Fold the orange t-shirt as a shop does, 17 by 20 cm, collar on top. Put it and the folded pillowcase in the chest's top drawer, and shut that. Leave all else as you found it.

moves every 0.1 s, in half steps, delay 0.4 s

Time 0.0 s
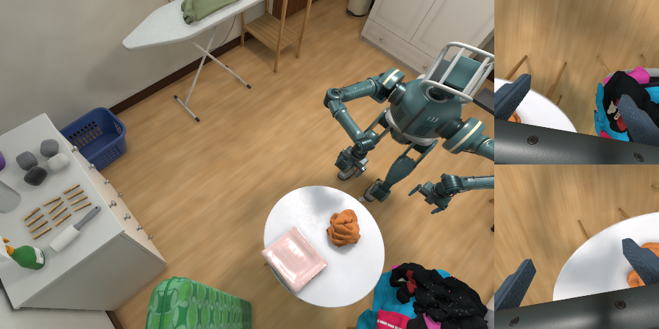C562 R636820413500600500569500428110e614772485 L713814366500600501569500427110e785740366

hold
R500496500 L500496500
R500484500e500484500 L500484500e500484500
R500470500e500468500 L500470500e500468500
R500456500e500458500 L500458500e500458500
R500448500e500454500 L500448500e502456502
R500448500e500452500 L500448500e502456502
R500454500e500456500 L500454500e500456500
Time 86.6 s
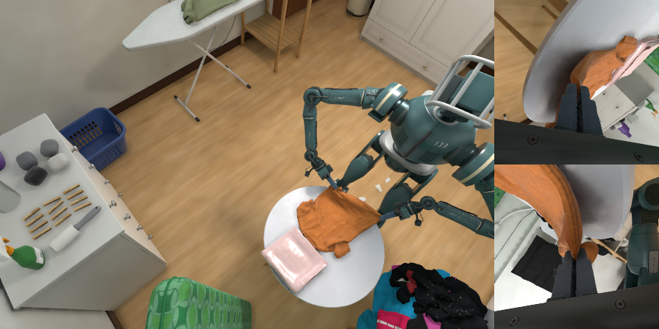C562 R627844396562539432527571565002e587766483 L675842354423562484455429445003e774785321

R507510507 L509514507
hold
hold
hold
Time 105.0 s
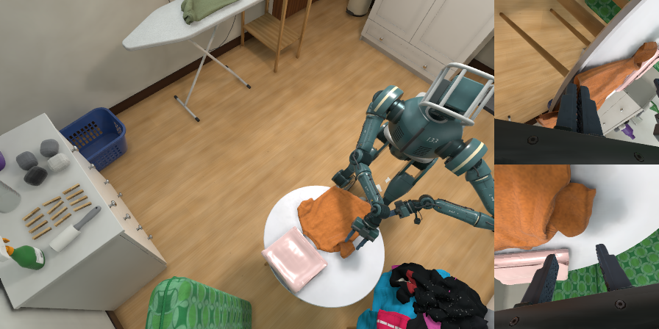C562 R633838320462578451580501440048e650809421 L680852360423562484455430445003e789800337

R500510498
R497520496e498498498
R493532493
R490538489500500498497
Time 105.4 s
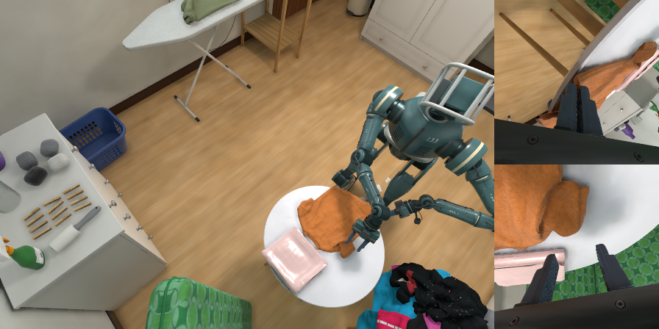C562 R633838319463579450580500441048e650808420 L680852360423562484455430445003e789800337

R494542489
R495542493
R497544496
R500544498
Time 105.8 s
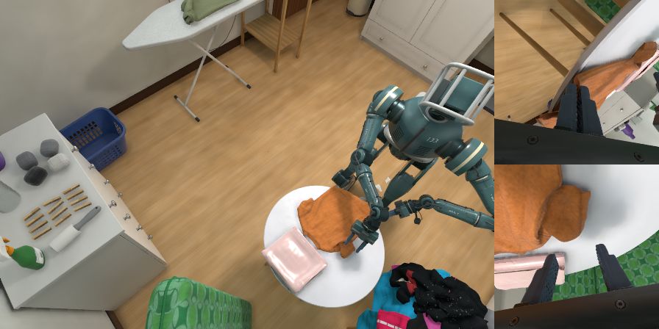C562 R632842318463579450580500440048e650808420 L680852360423562484455430445003e789800337

R502536498e504496497
R500526500e498494498
R498512500
hold
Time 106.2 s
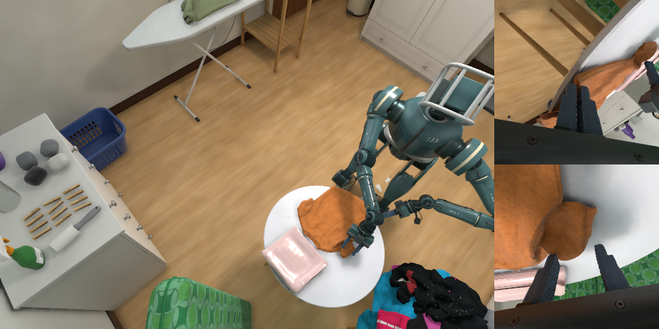C562 R631851316464579450580499440045e653807419 L680852360423562484455430445003e789800337

hold
hold
hold
R498510502502500498490
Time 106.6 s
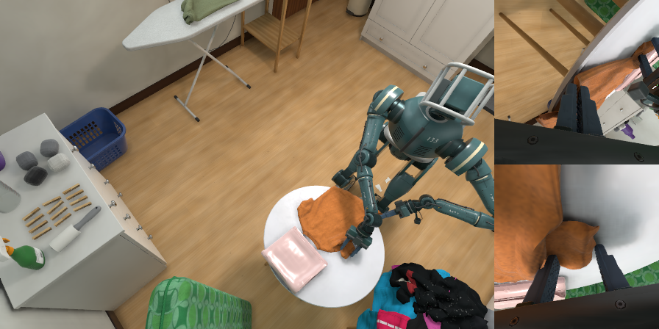C562 R631855316463578450580500441045e654806418 L681852360423562484455429445003e789800337

R498510502502500498490
R498510502500500498490
R500510502500500498490
R502510502501500496490
R502510500501500496495
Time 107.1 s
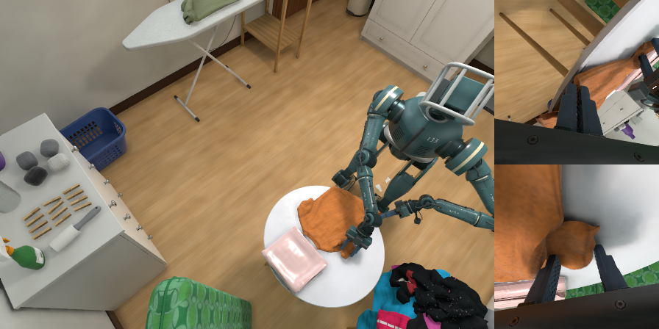C562 R631855316463578450581500441038e654806418 L681852360423562484455430445003e789800337

hold
hold
R500510502502502498490
R500510502502502498490
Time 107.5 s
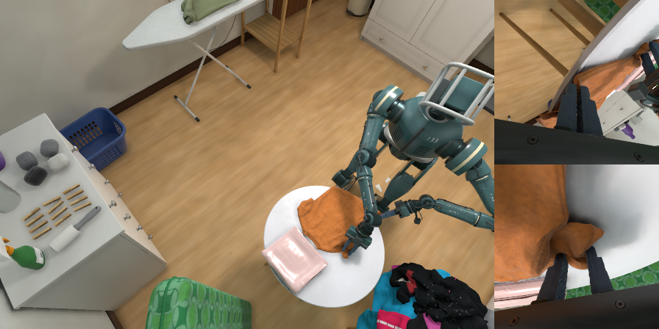C562 R631855316463578450581500441021e654807419 L680852360423562484455430445003e789800337

R502510502500500498494
R502510502500500498494
R500510502502500498500
hold
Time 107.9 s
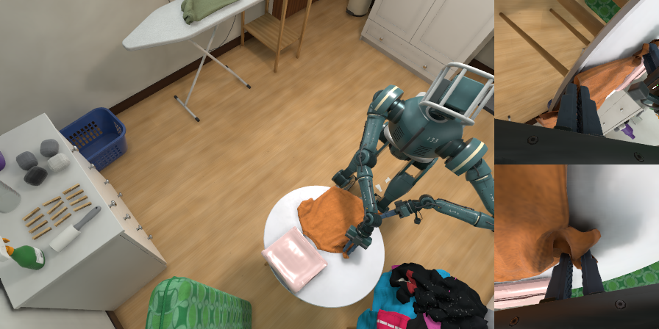C562 R631855316463578450580500440012e654806418 L680852360423562484455430445003e789800337

hold
hold
R500510502502500498490
hold
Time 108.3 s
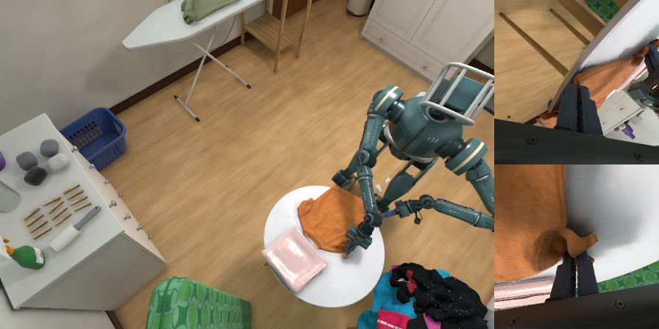C562 R631855316463578450580500441005e654807418 L681852360423562484455430445003e789800337

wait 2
R508504499497502492500
R515500495490502487500
R521492494485500482500 L500500500498502500500
R523484494483500481500 L498498502494504499500
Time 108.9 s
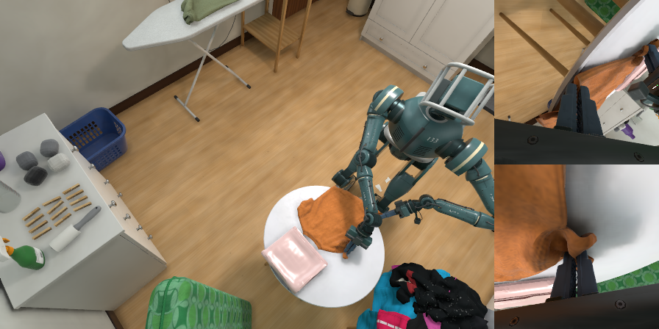C562 R631855316463578450581500441004e654807418 L681852360423562484455430445003e789800337

R510480500485500484500 L497496505483510495500
R499482506490500489500 L495494505474516492500
R490484512494500491500 L495494505472520492500
R490484512497500492500 L495494507472522492500
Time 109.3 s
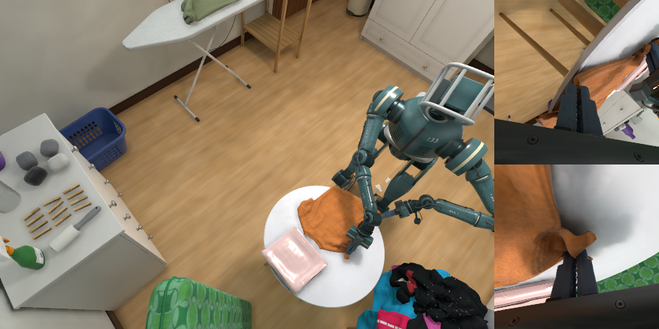C562 R634855315469578445580490441004e652810420 L680852360423561484455429446003e789800337

R490484512495500493500 L495494505470520493500
R490486512495500493500 L495494505470520493500
R490486512495498493500 L495494505470520493500
R490484512495498493500 L493494507472520492500
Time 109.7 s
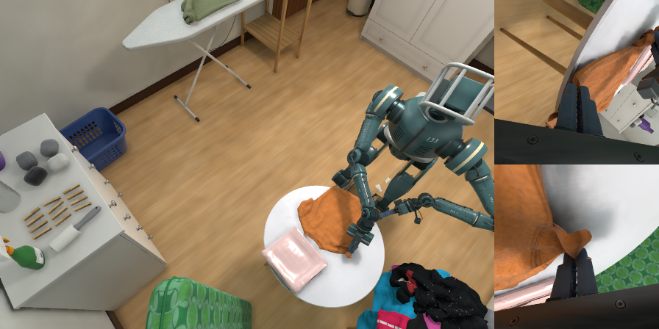C562 R635851316476576439578478442004e648814425 L680851360424562483447424462003e786801336

R490486514495500493500 L493494507472520490500
R486490516495500493500 L493496509472520490500
R486492516495500493500 L491496510472520490500
R485494519495500493500 L491498510472520488500
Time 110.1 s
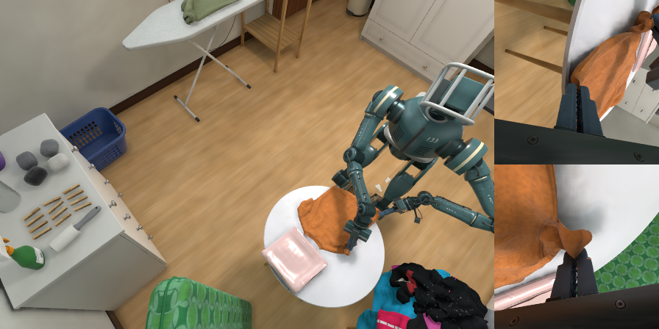C562 R632848318480575437577472443004e644817428 L679850362425563481438422488003e783801335

R485494519495498493500 L491496510472522488500
R483494519495498493500 L491498510472522490500
R483494519495500493500 L491498510474520490500
R485494519495500493500 L491498510474520488500
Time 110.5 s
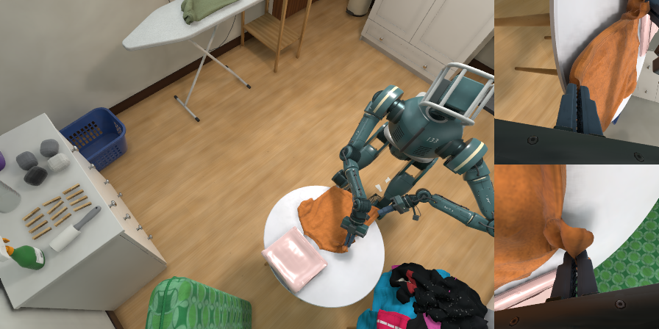C562 R630845322484573434576466444004e641819432 L677849363426564479433427513003e779802333

R485494519495500493500 L491496510472520488500e464496490
R484494517495498493500 L491496510472520490500
R483496517495498493500 L489498510472520490500
R484498517495500493500 L489500510474520488500
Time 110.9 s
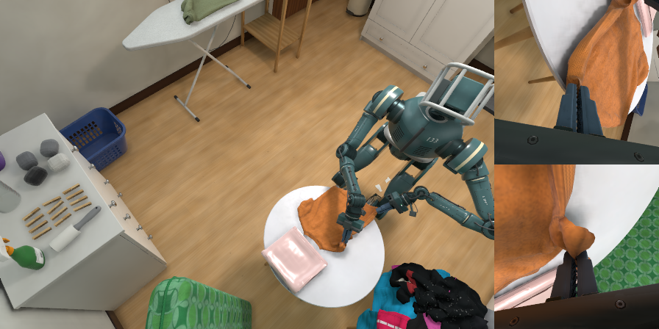C562 R627844326488571431574460446004e638822437 L675848365428565478432437538003e773802332

R487502518495500493500 L491502510473522486500
R489504518495500493500 L491504510473522486500
R486506516495498493500 L491506510473520486500
R486508516495498493500 L491504510475520486500
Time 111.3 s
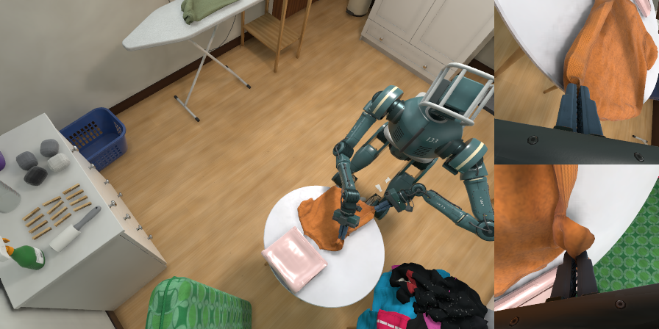C562 R623842329492569428573455448004e635825441 L673847368429566475435453559003e766802330

R486506516495500493500 L494504511475520486500
R488506516495500493500 L494504511473520486500
R488508516497498492500 L491506510473520486500
R486508516497498494500 L491504510475522486500
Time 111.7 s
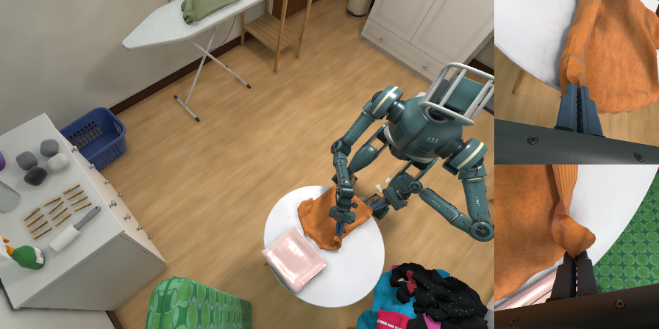C562 R620843333496567426570449450004e634827446 L671848370432568473442472576003e759801329

R486506516495498495500 L491504510475522486500
R488508516495500493500 L491504510473520486500
R488510514495500495500 L493506509475520486500
R492510511497498494500 L495508507475522484500
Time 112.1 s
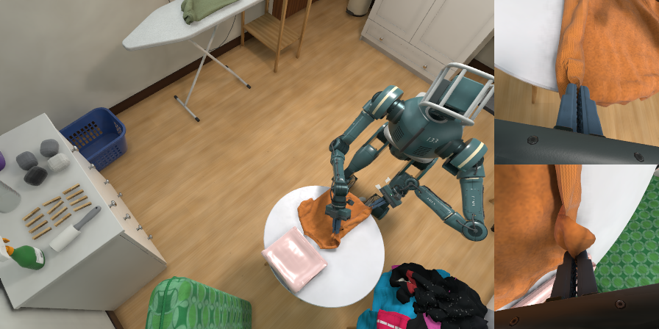C562 R618845337500565424568444452004e633830450 L670849372435569470452494588003e750801329

R493510509497498494500 L495508507477522483500
R491512510 L493506507477522483500
R492512511497500496500 L495508509477522483500
R492510511497498494500 L495508507475522486500
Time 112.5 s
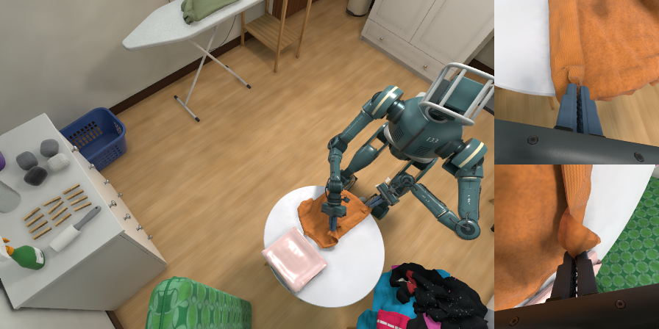C562 R615846340503562422566440455004e632831454 L668850374437570467467515593003e742799330

R492510511497498494500 L495508507475522486500
R493510509 L493506507477522485500
R495510509497500496500 L497506507482518487500
R495506507 L496504503486512490500
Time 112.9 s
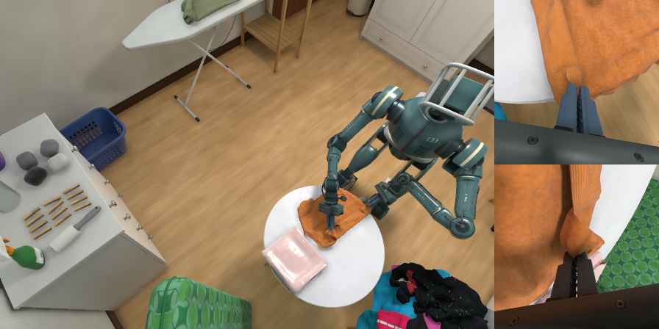C562 R613849342505561421564437456004e632833456 L667852375440572465486534593003e735796331

R496504503500498498500 L498502502493506495500
R500500500
hold
L500500500
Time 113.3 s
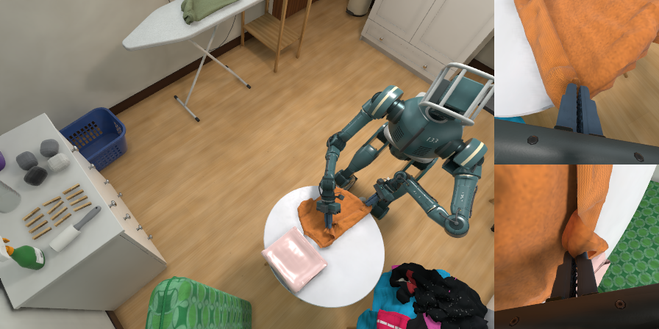C562 R612851344508559420562434458004e632834458 L666853377442572462504549587003e729794332

hold
R500500500500502500500
R496498499500504500500
R493498497498508500500
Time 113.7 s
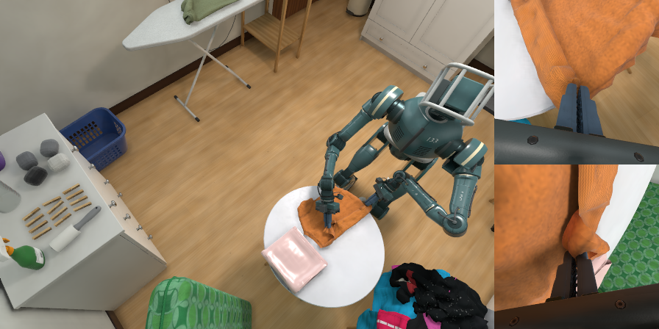C562 R612851345509559420562434458004e631833459 L666853377442572461507552585003e727793332

R491496495498514500500e500500502
R489498496500518500500
R485496496500518500500
R487498494500518500500
R487496494498520500500
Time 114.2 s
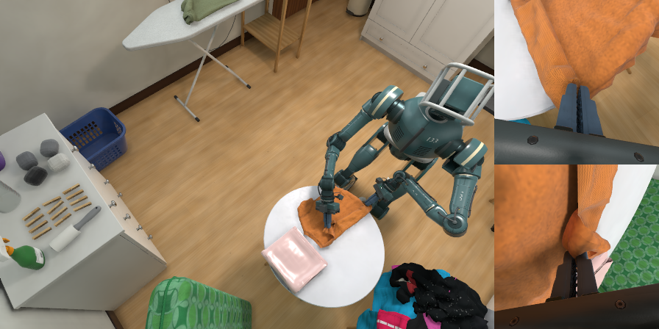C562 R611851345507559420562434457004e632834459 L666853377442572461507552585003e727793332

R489496496498520500500
R489498498500516500500
R491498497500512500500
hold
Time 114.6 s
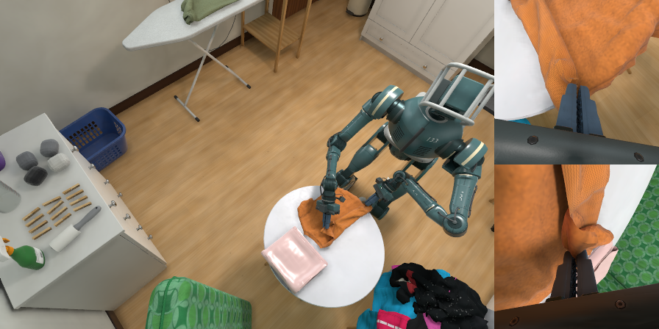C562 R608850343496559419555434449004e633834458 L666853377442572461507552585003e727793332

hold
hold
hold
R504504501500492500500
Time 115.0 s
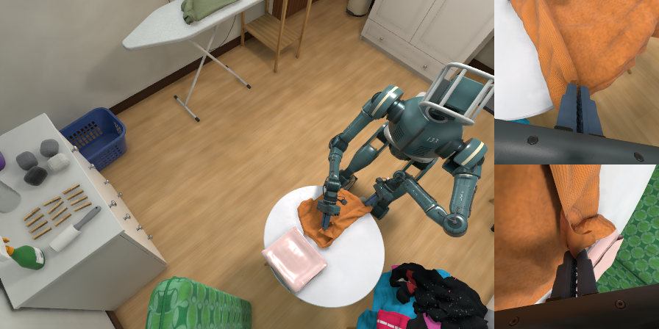C562 R606850343486559420549434443004e635835457 L666853377442572461507552585003e727793332

R511506502500484500500
R515508504500480500500
R515508504500482500500
R509504503500488500500
hold
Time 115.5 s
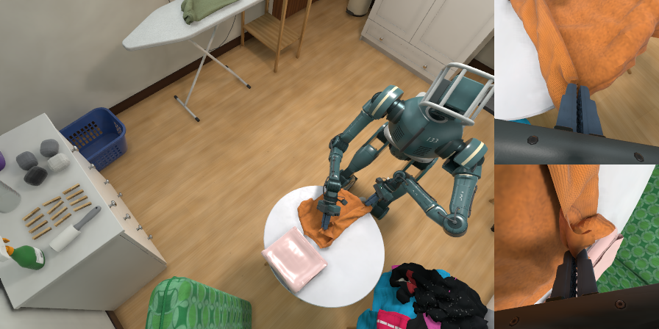C562 R606850343487558420550434444004e635835457 L666853377442572461507552585003e727793332

hold
hold
hold
R500502500500500500518
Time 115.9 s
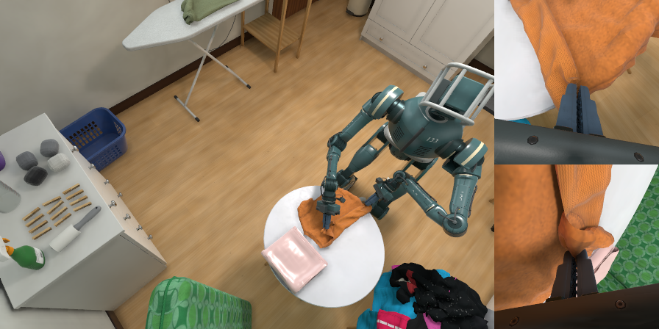C562 R609851343497558419557434450004e633834459 L666853377442572461507552585003e727793332

hold
hold
hold
hold
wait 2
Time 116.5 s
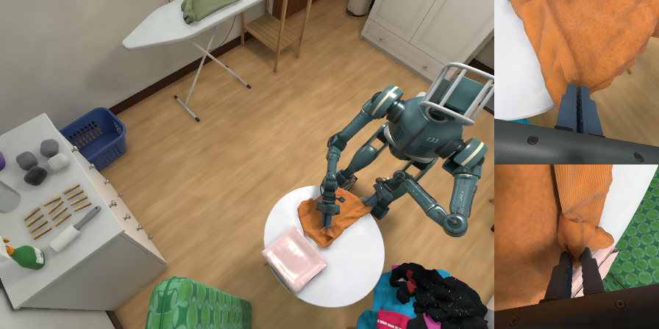C562 R609851343497558419557434451017e633834459 L666853377442572461507552585003e727793332

R500492512
R496484525502500500507
R492476540504500501500
R493470544509500503511
R493468542517500507500
R491468534526500512504
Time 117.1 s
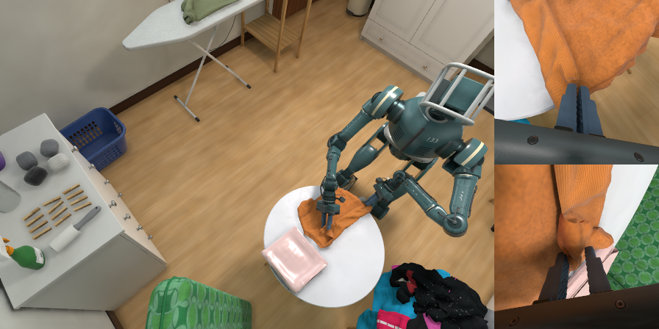C562 R609851344497558419557434451022e633835459 L666853377442572462507552585003e727793332

R491468530531500515500
R491470530533500515504
R491468530533500515500
R491470530531500515503
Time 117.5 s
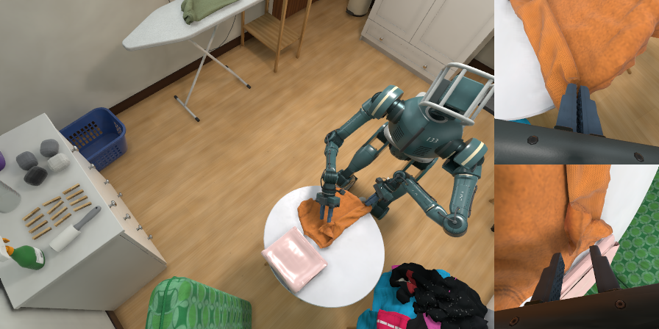C562 R607845353496564423558439446033e629834464 L666853377442572462507552585003e727793332

R492474526524500512500
R495482517517500507500
R497490509511500504500
hold
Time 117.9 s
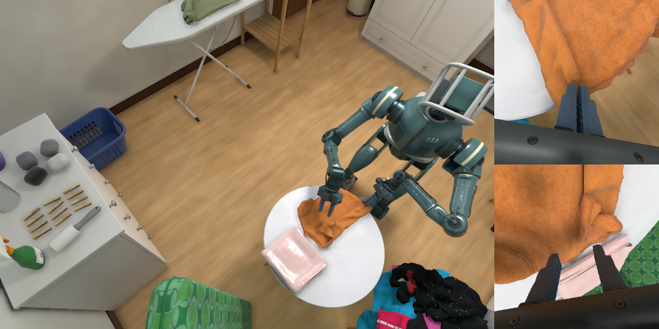C562 R606839359488579440564460434041e623826460 L666853377442572461507552585003e727793332

hold
hold
R501504492502500502500
R499510482507500503500
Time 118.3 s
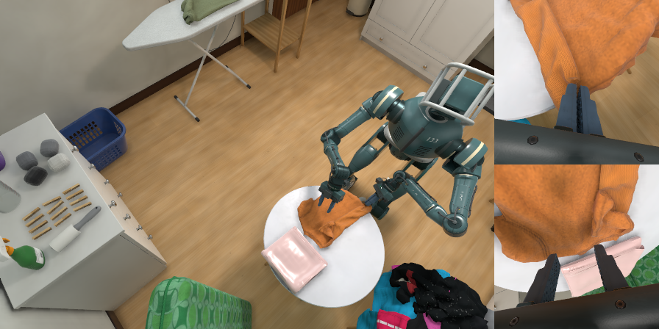C562 R604834363482585451566474430044e620821458 L666853377442572461507552585003e727793332

R499516468511500506500
R498518460513500508500
R497520458516500510500
R497520458516500510500
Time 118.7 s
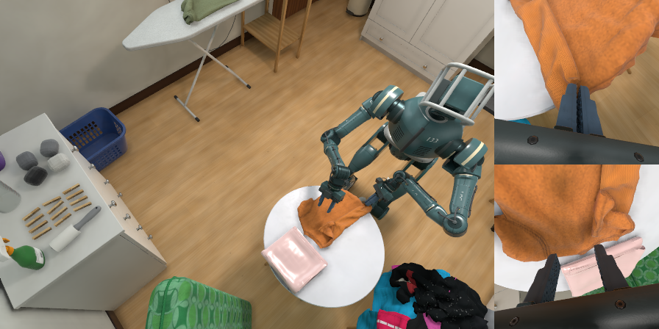C562 R604835363481586452567475430044e620821457 L666853377442572461507552585003e727793332

R499520456516500510500
R499522458515500508500
R496526464511500506500
R495534472507498505500
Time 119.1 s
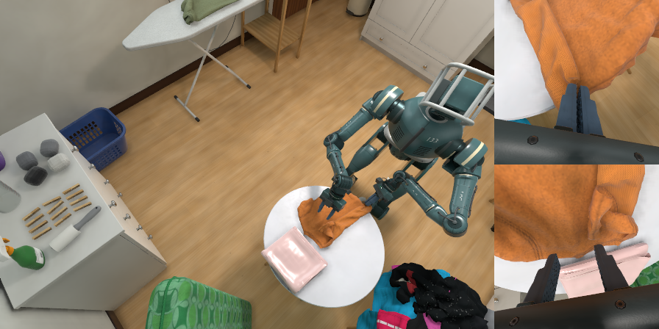C562 R604839355477589461568486428044e623817447 L666853377442572461507552585003e727793332

R495542481
R498544486
R499538492500500500500
R501528496
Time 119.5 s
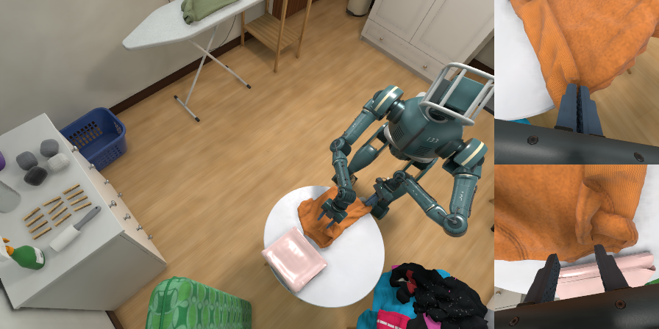C562 R603844347472591470568498427044e628810436 L666853377442572461507552585003e727793332

R500516500
hold
hold
hold
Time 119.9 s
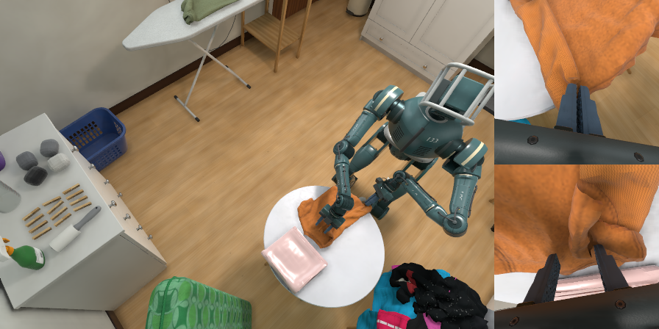C562 R603852343471591472569499427044e631810433 L666853377442572461507552585003e727793332

hold
R498500502500500500490
R497500505500500500481
R495500505
R495500505500500500486
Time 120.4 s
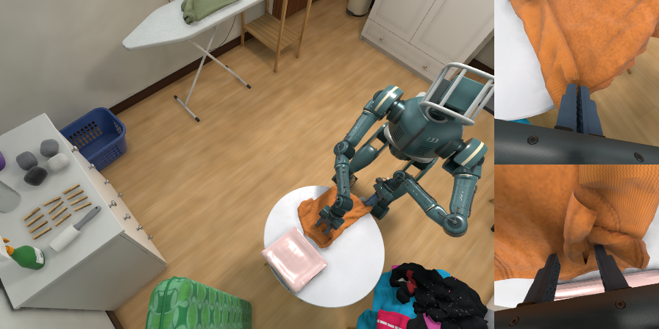C562 R603854343471591471569499427044e632811433 L666853377442572461507552585003e727793332

R495500505
R495500505500500500492
R497500505
R497500505500500500495
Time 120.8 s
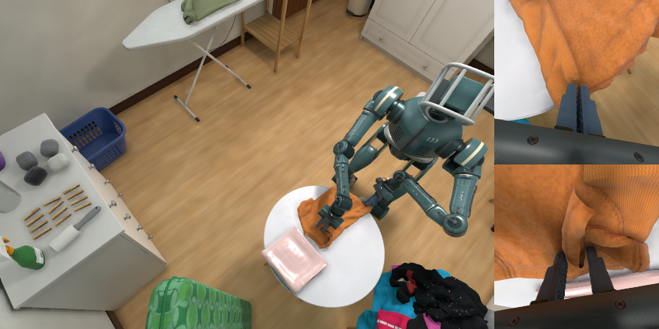C562 R602854344471591472569499427025e631811434 L666853377442572461507552585003e727793332

hold
hold
R498500500
hold
